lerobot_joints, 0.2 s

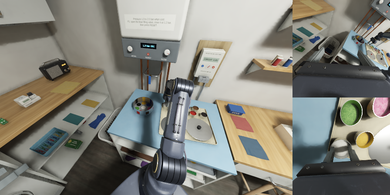R joints 46 40 -6 65 -10 60 74, 395 -633 827, 0 0 -100, -86 50 0, 43. L joints 16 -9 -13 121 54 61 91, 396 230 1088, 58 -70 -41, -61 -71 35, 110. Torso joints 465. Base. Head -41 41. Camera 35 -57 1487, 56 -49 -66, -66 -75 0
{"right_j1.pos": 46.4, "right_j2.pos": 39.6, "right_j3.pos": -5.9, "right_j4.pos": 65.3, "right_j5.pos": -10.2, "right_j6.pos": 60.2, "right_j7.pos": 73.6, "right_grip.pos": 39, "left_j1.pos": 15.8, "left_j2.pos": -9.3, "left_j3.pos": -12.6, "left_j4.pos": 120.9, "left_j5.pos": 54.4, "left_j6.pos": 60.5, "left_j7.pos": 91.3, "left_grip.pos": 100, "t1.pos": 465.3, "forward.pos": 0.0, "left.pos": 0.0, "turn_left.pos": 0.0, "pan.pos": -41.3, "tilt.pos": 41.3}

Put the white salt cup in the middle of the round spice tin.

{"right_j1.pos": 45.7, "right_j2.pos": 37.6, "right_j3.pos": -6.1, "right_j4.pos": 64.7, "right_j5.pos": -10.1, "right_j6.pos": 62.8, "right_j7.pos": 73.6, "right_grip.pos": 44, "left_j1.pos": 15.8, "left_j2.pos": -9.3, "left_j3.pos": -12.6, "left_j4.pos": 120.9, "left_j5.pos": 54.4, "left_j6.pos": 60.5, "left_j7.pos": 91.2, "left_grip.pos": 100, "t1.pos": 465.5, "forward.pos": -0.1, "left.pos": 0.0, "turn_left.pos": 0.0, "pan.pos": -41.2, "tilt.pos": 41.3}
